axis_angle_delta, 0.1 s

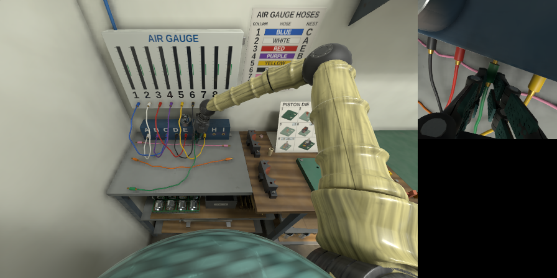R 797 -64 922, 6 33 -94, -17 -93 -33, 13. Base. Camera 129 -16 1564, 70 -14 -70, -19 -98 0

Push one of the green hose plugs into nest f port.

position: 0.4 -0.1 0.0; rotation: -0.04 -0.76 -0.65 0.2; gripper: 0.0
base: 0.0 0.0 0.0
